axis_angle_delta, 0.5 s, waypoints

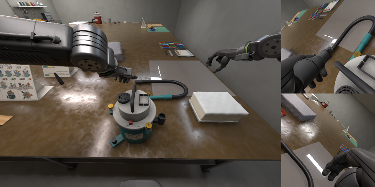R 550 -346 353, 25 5 -97, 95 20 25, 32, tips 12 17 105, 20 62 105, 5 61 105, -8 34 55, -18 33 50. L 431 68 326, 0 1 -100, -97 25 0, 0, tips 54 -80 67, 19 -68 88, 4 -70 94, -11 -66 89, -27 -58 77. Base. Head 0 43. Camera 136 -1 570, 73 0 -68, 0 -100 0

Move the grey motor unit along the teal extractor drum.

right gripper: 3.2; thumb: 0.0 0.0 0.0; index: 0.0 0.1 0.0; ring: 0.0 0.0 -0.1; little: 0.0 0.0 0.0
left position: -0.6 -1.2 2.1; rotation: 0.18 0.16 -0.97 31.7; thumb: 0.0 0.0 0.0; index: 0.0 0.0 0.0; middle: 0.0 0.0 0.0; ring: 0.0 0.0 0.0; little: 0.0 0.0 0.0
base: 0.0 0.0 0.0
head: 0.1 0.0
